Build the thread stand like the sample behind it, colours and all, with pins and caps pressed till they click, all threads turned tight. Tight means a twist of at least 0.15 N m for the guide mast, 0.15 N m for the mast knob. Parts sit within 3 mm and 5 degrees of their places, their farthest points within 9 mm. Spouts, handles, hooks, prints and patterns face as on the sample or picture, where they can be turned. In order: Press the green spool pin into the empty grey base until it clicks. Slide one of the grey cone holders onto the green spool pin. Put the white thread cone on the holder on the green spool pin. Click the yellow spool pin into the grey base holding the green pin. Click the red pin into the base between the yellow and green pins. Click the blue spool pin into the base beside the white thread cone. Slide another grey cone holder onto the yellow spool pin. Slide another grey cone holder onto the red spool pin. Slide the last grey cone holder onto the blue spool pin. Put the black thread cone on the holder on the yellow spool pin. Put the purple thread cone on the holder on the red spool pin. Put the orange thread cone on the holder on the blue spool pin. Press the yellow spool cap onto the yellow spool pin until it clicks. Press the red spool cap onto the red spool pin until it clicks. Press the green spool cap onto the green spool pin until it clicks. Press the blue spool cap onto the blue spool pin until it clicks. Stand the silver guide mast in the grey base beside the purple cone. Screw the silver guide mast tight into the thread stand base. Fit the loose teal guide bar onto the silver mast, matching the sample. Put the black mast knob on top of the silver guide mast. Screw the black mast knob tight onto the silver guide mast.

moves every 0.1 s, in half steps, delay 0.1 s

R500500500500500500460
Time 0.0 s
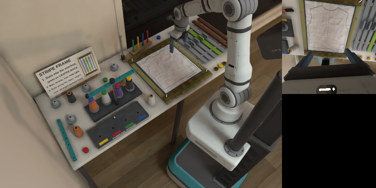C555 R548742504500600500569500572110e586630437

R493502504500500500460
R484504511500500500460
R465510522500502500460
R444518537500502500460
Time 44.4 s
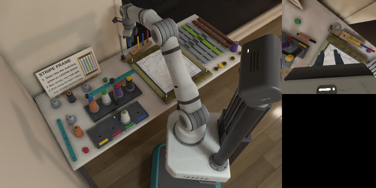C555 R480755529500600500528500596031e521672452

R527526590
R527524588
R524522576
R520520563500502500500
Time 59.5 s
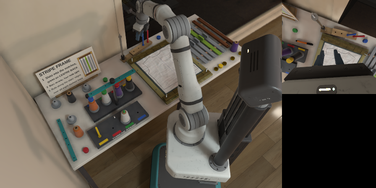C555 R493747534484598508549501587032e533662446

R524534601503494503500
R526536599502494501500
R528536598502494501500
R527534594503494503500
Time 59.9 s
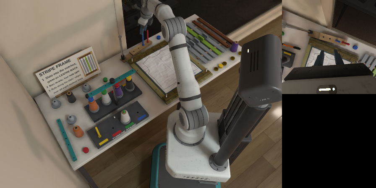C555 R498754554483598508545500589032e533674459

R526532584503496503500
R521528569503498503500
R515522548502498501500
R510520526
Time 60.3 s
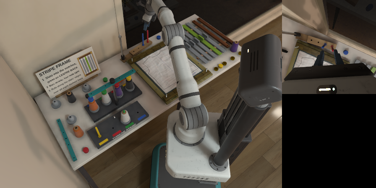C555 R503761571480598509542500591032e535697475

R503518512
R501516502
R500508500
hold
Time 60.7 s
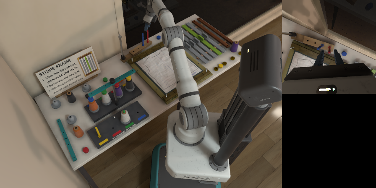C555 R504765573481598509542500591032e535700477

hold
R500512500
R502526499
R502542499
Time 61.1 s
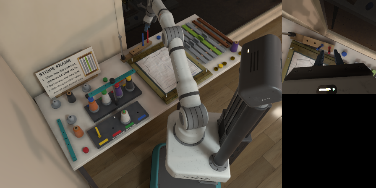C555 R504768573481598509542500591032e535700477

R500546500
R500540500
R500528500
R500514500
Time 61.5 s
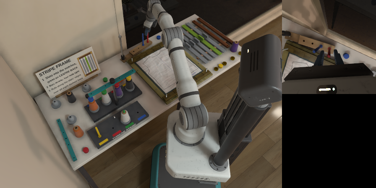C555 R504776573481598509542500591032e535703478

hold
hold
R500498500500500500468
hold
hold
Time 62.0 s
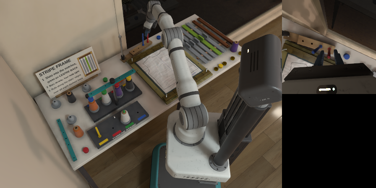C555 R504776573481598509542500591025e535703478

hold
hold
hold
R500494500
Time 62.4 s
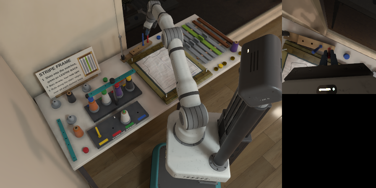C555 R504776573481598509542500591009e535703478

R500482500
R503462495
R506446486
R515440465
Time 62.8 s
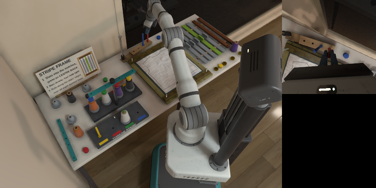C555 R504771572481598509542500591009e536698476

R524444439500502500500
R532454416500504500500
R534466405498506501500
R532476400498506501500
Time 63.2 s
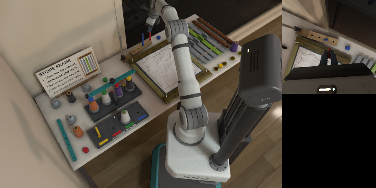C555 R509761560480598510544499590009e539681466

R531484398498506501500
R528486394498506499500
R524490394499506498500
R518492393500504500500
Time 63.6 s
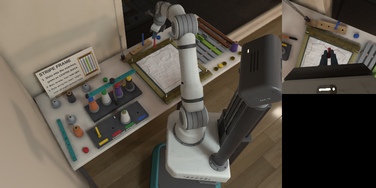C555 R516756535481597511549500587009e544658444

R513492392498506501500
R511494393498506499500
R505494393498506499500
R499494392498506501500
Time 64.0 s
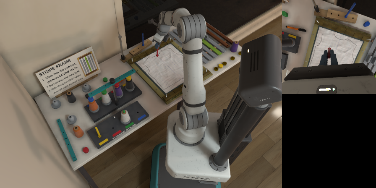C555 R519755512481598512552499585009e547648425

R495494393498506501500
R491494394500506500500
R485492394500506500500
R479492396498506501500
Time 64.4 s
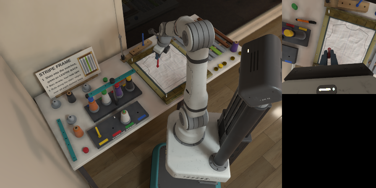C555 R518754488482597513557499582009e550642405

R473490397498506499500
R467488399498506499500
R462488401498506501500
R456486404498506501500
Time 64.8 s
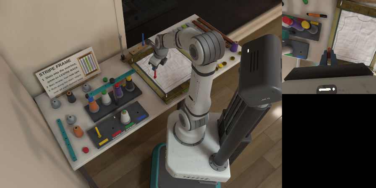C555 R512752469483598514560499580009e553640392

R451484406500506500500
R445482409500506500500
R440482413498506501500
R435480417498506501500
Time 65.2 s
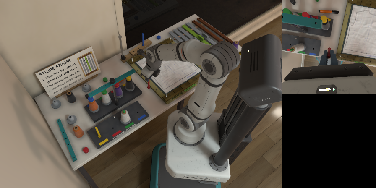C555 R500748445484598515564499576009e563640379

R433478417498506501500
R430478420499506502500
R425478426499506502500
R419480427498506501500
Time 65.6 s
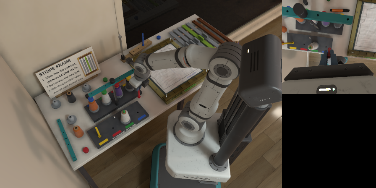C555 R486744427484597516568499573009e567640381

R417484428498506501500
R416494430498504501500
R415508435498504501500
R417530442500504500500
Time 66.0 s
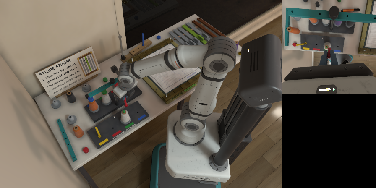C555 R469741412485598516571500570009e556640387

R426554450500504500500
R444574462
R460590476499502502500
R476590488
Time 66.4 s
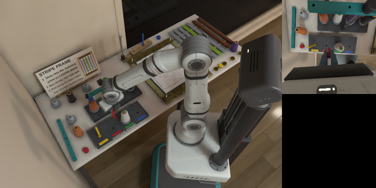C555 R455754402485598516573499568009e536642388

R488580495
R495560497
R499538498500500500500
R500520500
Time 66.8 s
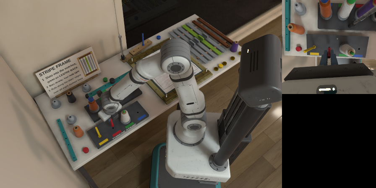C555 R453770401485598516573500568009e524645388

hold
hold
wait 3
R498500501
R499504502
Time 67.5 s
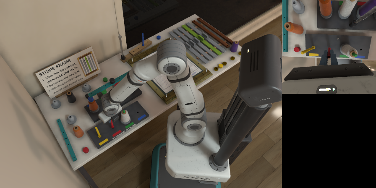C555 R453772401485598516573500568009e523645388

R499506502
R499508502
R500510500
R500512500
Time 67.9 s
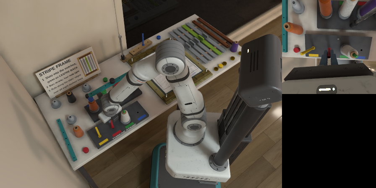C555 R452773401485598516573500568009e522645389

R500510500
R500512500
R500514500
R500516500
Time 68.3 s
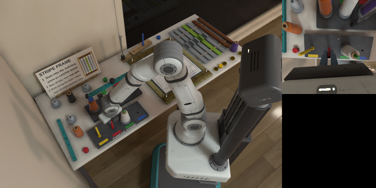C555 R452775401485598516573500568009e520646389

R500518500
R500522500
R500522500
R500500500
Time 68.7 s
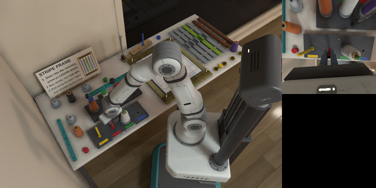C555 R452776401485597516573500568009e519646389

hold
hold
hold
hold
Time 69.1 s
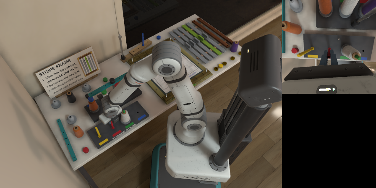C555 R452776401485598516573500568009e520646389

hold
R500506500
R500510500
hold
hold
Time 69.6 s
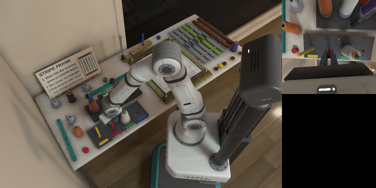C555 R452776401485598516573500568009e519646389

R500506500
R500502500500500500510
R500502500500500500506
hold
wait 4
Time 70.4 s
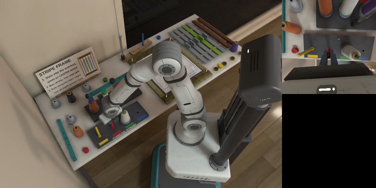C555 R452776401485598516573500568012e520646389

hold
R500498500500500500506
R500486500
R500472500
R500456500
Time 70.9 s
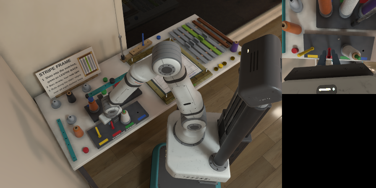C555 R452775401485598516573500568021e520646389

R501444502500500500511
R502450501
R505464505
R514466519499500498500
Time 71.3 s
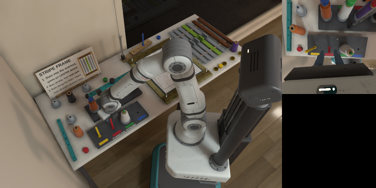C555 R453764401485597516573500568032e530643388

R526458534498502499500
R541448549498502499500
R546440562499502498500
R547440570499502496500
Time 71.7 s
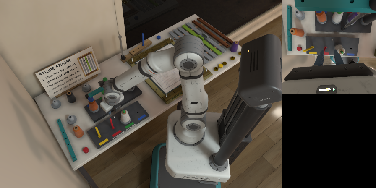C555 R459754410486598515574501567032e543640389

R548442576497502497500
R546448581
R543452586499502498500
R540460591499504496500
